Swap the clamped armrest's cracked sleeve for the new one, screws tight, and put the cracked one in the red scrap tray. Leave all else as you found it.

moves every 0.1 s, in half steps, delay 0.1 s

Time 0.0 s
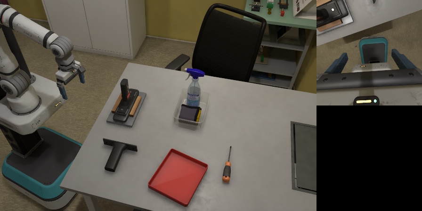C546 R399733502499600500452500412110e316650536

hold
R503472501
R505428502499500498500
R521400511497496493500
R543402524497492486500
R567414535495490481500
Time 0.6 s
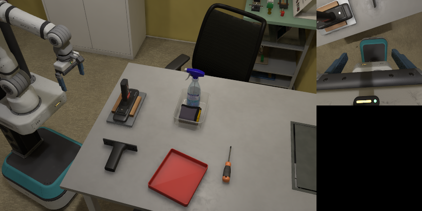C546 R402719504503600499454500411110e314650537

R580424540493488477500
R585428545493486475500
R587432544493486475500
R587432544490488474500
R587432544490488474500
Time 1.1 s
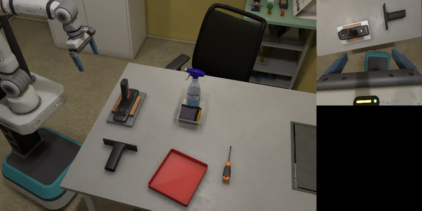C546 R423700514523597494464502407110e318650537

R588430546490486474500
R587430544490486474500
R566448533490490480500
R532474518
hold
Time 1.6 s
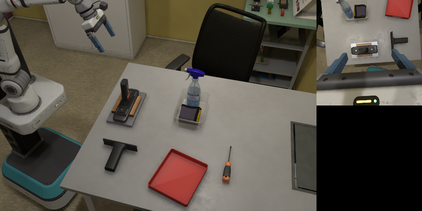C546 R443685523542590488474499404110e327651536

hold
hold
hold
R499492498e497492499
R500478500e498478501
R500464500e498462501
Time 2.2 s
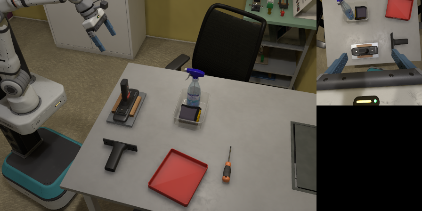C546 R443684523542590488474500404110e327651536

R500452500e500454500
R500442500e500452500
R500444500e500454500
R498450501e500454500
R500454500e500456500
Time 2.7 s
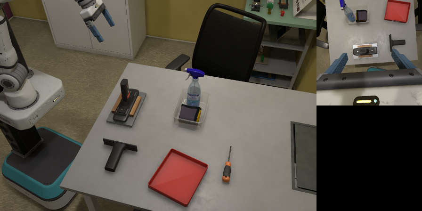C546 R443672523542590488474500404110e327640536

R500454500e500456500
R500456500e498456501
R500456500e498456501
R500458500e498456501
R500458500e498456501
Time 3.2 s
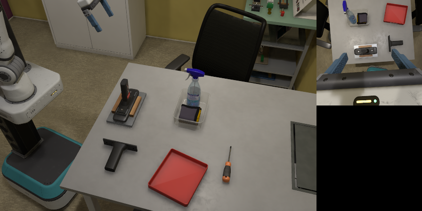C546 R443660523542590488474500404110e328629536

R500456500e498456501
R500458500e497456499
R500470500e496458500
hold
hold
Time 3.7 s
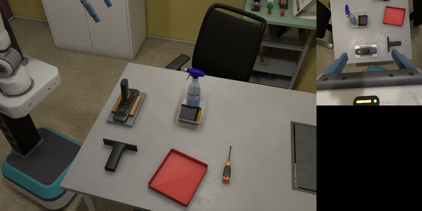C546 R443650523542590488474500404110e327618536

hold
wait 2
B500500499
B500500490
B500500473
R499498498 B500500453
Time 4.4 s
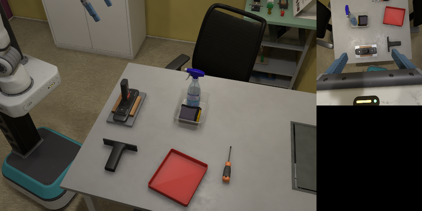C546 R443650523542590488473500404110e327617536

R500500496 B500500438
R499500496 B499500434
B499499442
B500499458
R501498502 B503498477
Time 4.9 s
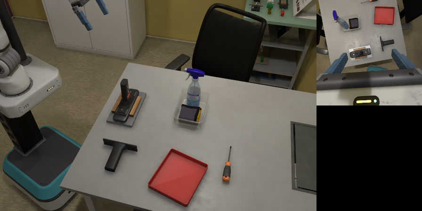C546 R439650506540590483462500408110e326617534

B510498495
R503502503 B516498510
R504502500 B523499525
B529499541
R501500502 B536501557
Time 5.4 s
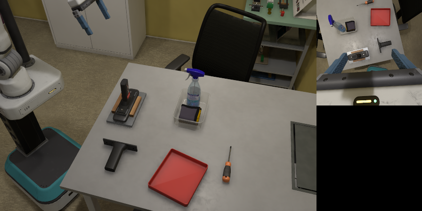C546 R443650499540590482459500409110e331617529

B542502570
B547503580
R503500501 B550505588
B554507594
B557508597
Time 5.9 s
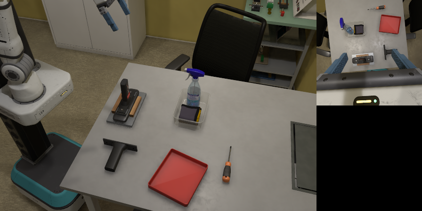C546 R464650508542590488473500404110e349617522

B559510598
B559510597
B559513593
B559515583
B554514572
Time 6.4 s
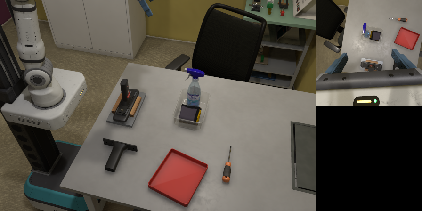C546 R491649535544590500500500400110e377617518

B548512563
B544516549
B539518539
R505504502 B534517538
B530518531
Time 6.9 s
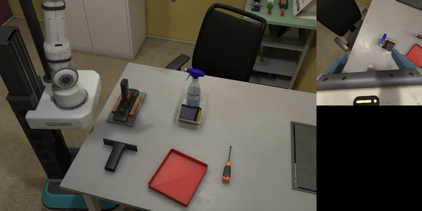C546 R511651563542590509522499403110e402617519

B524520521
B518520513
B512520504
R496496495
hold
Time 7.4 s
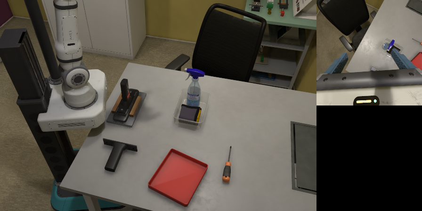C546 R515650574542590513532500405110e412617521

hold
hold
hold
hold
hold
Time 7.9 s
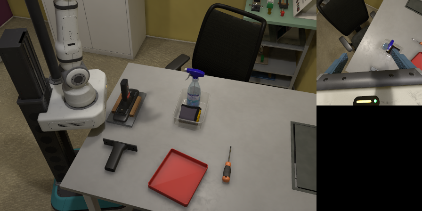C546 R515650573542590513531500405110e412617521

R511506468509532512460 B500500500
R525514435515562522460
R533534413515566522460
R540554408509552518460
R540568408505540513460
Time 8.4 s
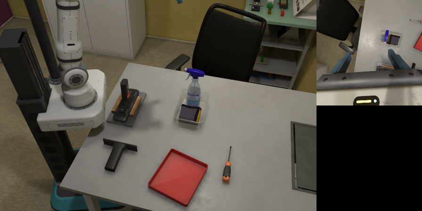C546 R520654560534594507495510401088e415617521

R535568407504536509467
R534570410503532507500
R537574411503530507500
R538574413503528507500
R536574414503528507500
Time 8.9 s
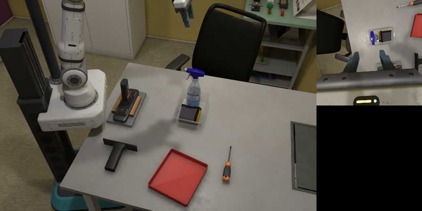C546 R529673537527596502465512407050e421618519

R535574416502528506500
R535578416502526506500
R536578414500524504500
R536576414500524504500
R535576416500526504500
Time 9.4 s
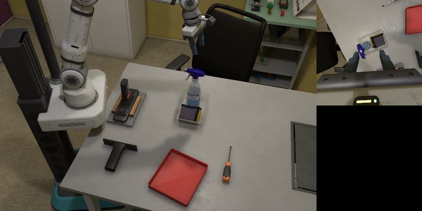C546 R538692515522598498444511418050e432621515

R535578416501526504500
R535580416501524504500
R535580416500524504500
R535580416500524504500
R535578418499524503500
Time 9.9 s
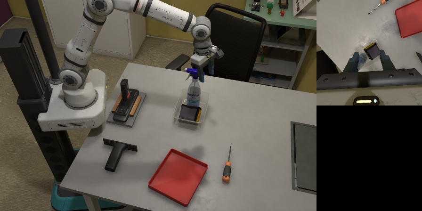C546 R546712494517598495427509432050e446627509

R533580419499524503500
R533580419499524503500
R533582419499526503500
R533582419499526503500
R531582420497526503500
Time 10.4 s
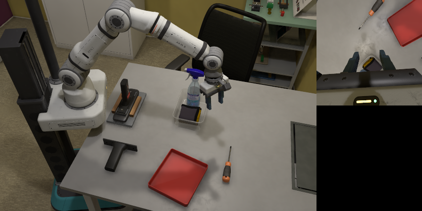C546 R555733473512599492414507450050e462638499

R531582420497526503500
R531582420497528503500
R531584420497528503500
R530586422496530501500
R530586422496532501500
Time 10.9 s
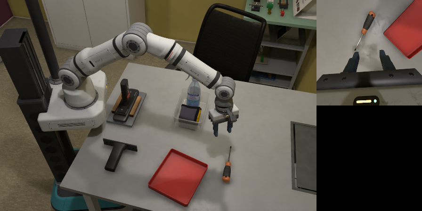C546 R563754452506599488404502472050e477657488

R529588425496536501500
R527590425494542502500
R523594431490552502500
R518590440490558502500
R512560463492540501500
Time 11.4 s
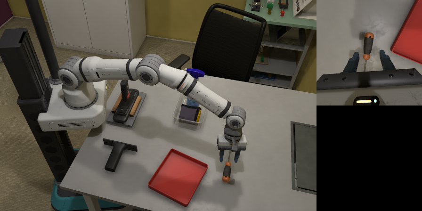C546 R569778434498598482400500510050e488684478

R505524485496516500500
hold
R499498503
hold
hold
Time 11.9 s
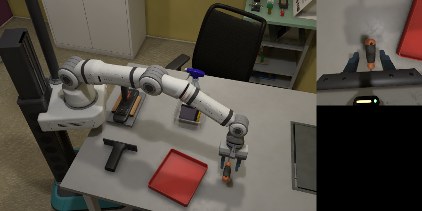C546 R570783431495598480403500522050e491696476

hold
R501498502
R501498502
hold
hold
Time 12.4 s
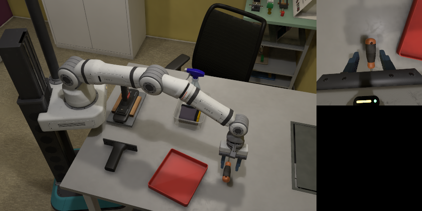C546 R570783431495598480402500522050e491696476

hold
R497526497500504500500
R493552494500506500500
R492568490500508500500
R495560491500508500500
R495544493
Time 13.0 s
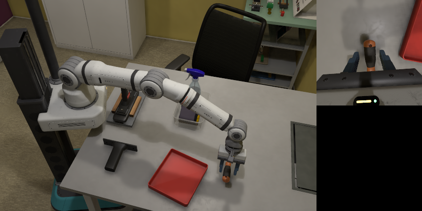C546 R569791430494598480403500525050e492701475

R497528497
R499512498
hold
hold
R500498500499500498495
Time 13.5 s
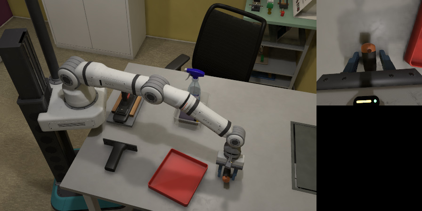C546 R568798429494598480404500528050e492707475

hold
hold
R500500500500500500495
hold
R498500501500500500495
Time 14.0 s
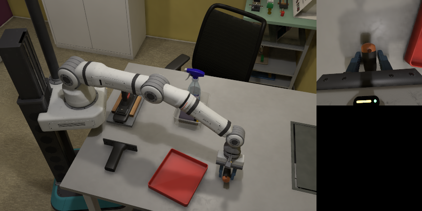C546 R569798429495598480404500528040e492706475

hold
R500498500500500500495
hold
R500498500500500500495
hold
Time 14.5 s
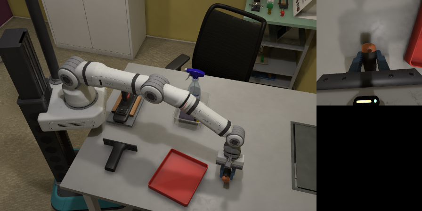C546 R568798429494598480404500528033e492706475

hold
R500474500
R500450500
R500432500
R498438501
R499460498
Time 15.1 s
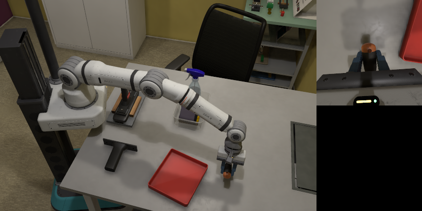C546 R569788429495598479404501528033e491700475

R498484501
hold
R500500500
hold
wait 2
R499500498
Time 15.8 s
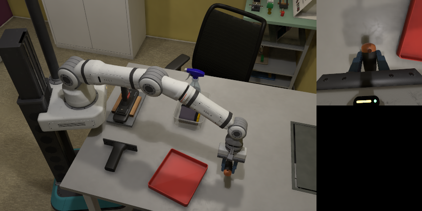C546 R568785429494598480404500528033e491697475

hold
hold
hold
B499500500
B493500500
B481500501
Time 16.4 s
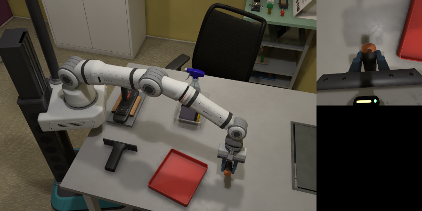C546 R568785429494598480404500528033e491697475

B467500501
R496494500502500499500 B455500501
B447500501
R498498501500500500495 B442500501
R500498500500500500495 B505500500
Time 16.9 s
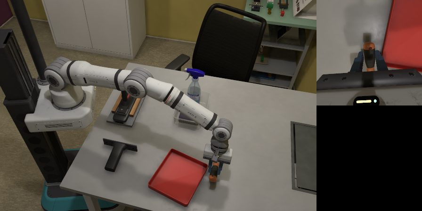C546 R551785427494598480404500528028e473697473

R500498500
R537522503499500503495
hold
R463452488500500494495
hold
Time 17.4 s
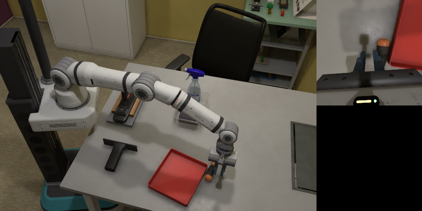C546 R559791429491598480404497527018e475698474

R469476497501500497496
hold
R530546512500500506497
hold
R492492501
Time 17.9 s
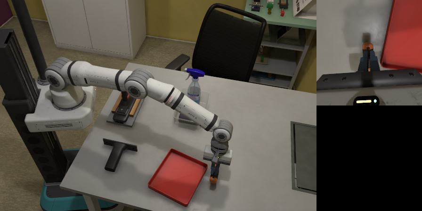C546 R553786428494598480404499527001e474697474

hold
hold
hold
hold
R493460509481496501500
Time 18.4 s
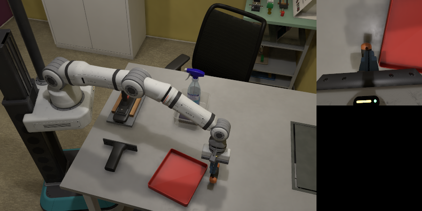C546 R552785428495598480404500528001e474697474

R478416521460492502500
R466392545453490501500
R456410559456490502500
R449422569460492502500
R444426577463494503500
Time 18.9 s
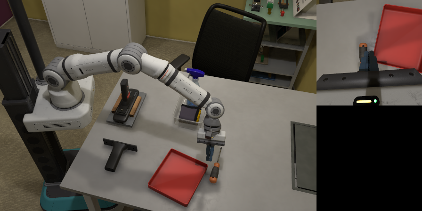C546 R546769435496588454402506521001e470673486

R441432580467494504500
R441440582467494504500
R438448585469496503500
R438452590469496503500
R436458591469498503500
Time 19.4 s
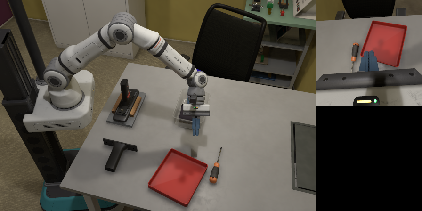C546 R532752455497571430401509513001e461653504

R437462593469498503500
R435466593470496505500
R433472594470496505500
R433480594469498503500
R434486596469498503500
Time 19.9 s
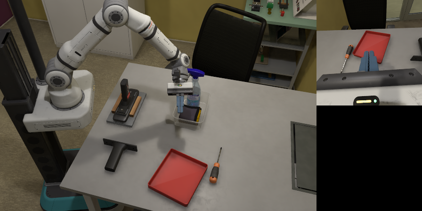C546 R516743478499550413401508506001e454645521

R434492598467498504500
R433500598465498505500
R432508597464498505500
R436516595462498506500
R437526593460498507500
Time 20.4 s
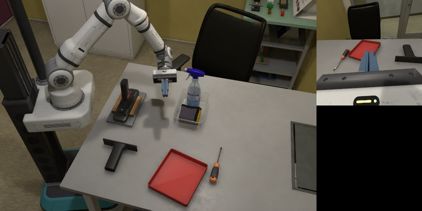C546 R500741503501523403400507501001e453649541

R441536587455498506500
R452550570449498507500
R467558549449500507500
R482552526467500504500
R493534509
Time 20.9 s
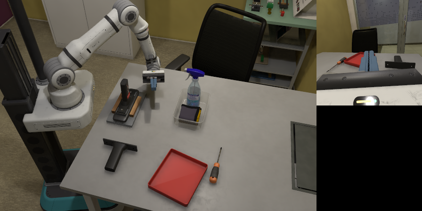C546 R488751522503484401400500497001e460673563

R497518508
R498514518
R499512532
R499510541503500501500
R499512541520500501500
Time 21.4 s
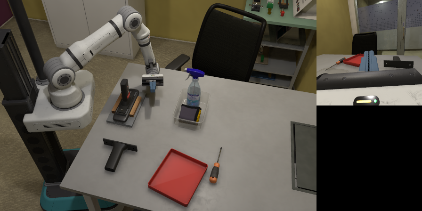C546 R487757527503479402400500497001e461681567

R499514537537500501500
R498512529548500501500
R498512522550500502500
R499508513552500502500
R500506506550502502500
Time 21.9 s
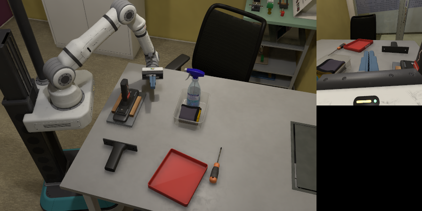C546 R487761535503508400400499497001e454671569

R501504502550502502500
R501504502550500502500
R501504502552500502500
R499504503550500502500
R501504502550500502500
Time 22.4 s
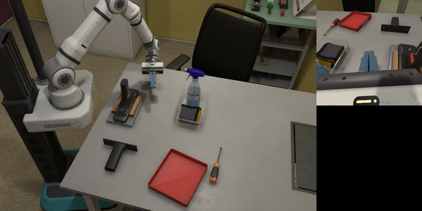C546 R486762536502550413400499497001e447653559

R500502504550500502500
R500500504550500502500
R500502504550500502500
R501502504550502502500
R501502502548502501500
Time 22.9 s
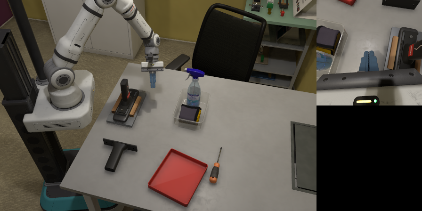C546 R486763538501582443400499497001e439639544

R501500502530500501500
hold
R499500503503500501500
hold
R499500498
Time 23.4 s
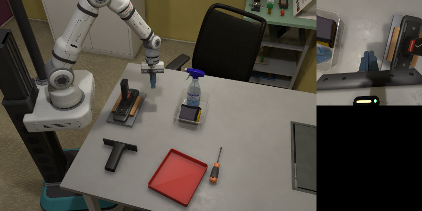C546 R486763538500593463400499497001e436634537

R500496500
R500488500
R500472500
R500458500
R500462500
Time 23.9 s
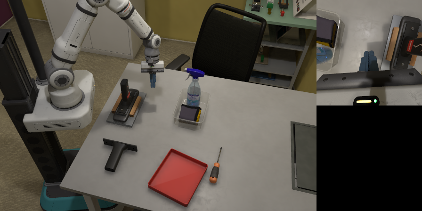C546 R486761538500593463400499497001e435633536

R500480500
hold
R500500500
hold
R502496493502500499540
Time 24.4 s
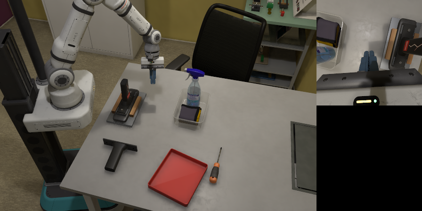C546 R487756538500593463400499497001e432630535

R517482466507506497540
R534470432514510497540
R547478405514512497540
R552496395512510498540
R554510394509508496500
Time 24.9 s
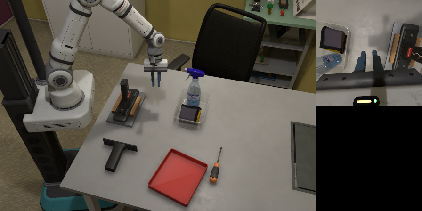C546 R492752526500595470400501503020e431628526

R553516392507506497500
R551520393506506498500
R554522394506506498500
R552524395506506498500
R552526395506506498500
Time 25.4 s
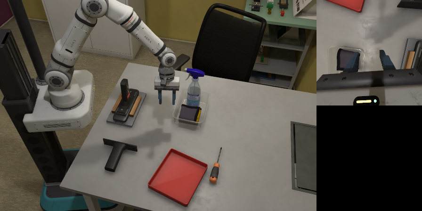C546 R505756499500597477400502510051e439633513

R553528397506504498500
R553530397506504500500
R550530395506504500500
R550530395506506498500
R550532395506506498500
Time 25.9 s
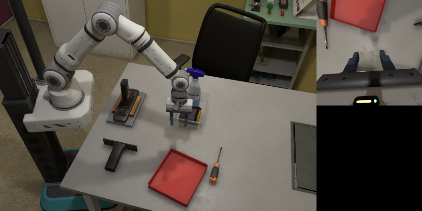C546 R518763473499599484401502514051e451643497

R551534397506506498500
R551536397506506500500
R551536397506506500500
R549536398508506499500
R550538400510508498500
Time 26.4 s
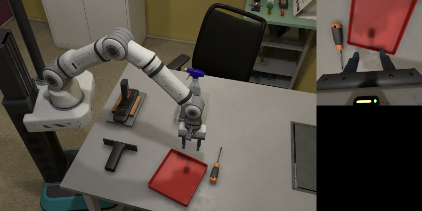C546 R530772446499599490402501520051e461660481

R549544402512512498500
R546548412515514499500
R528534444
hold
R502496499499500498500
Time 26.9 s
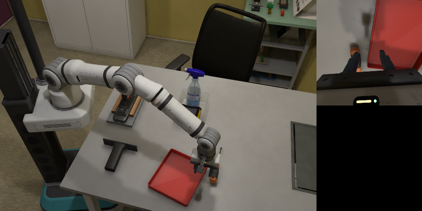C546 R541783424498600501404498528051e467687465

hold
hold
hold
R499498503 B503500500
B512500500
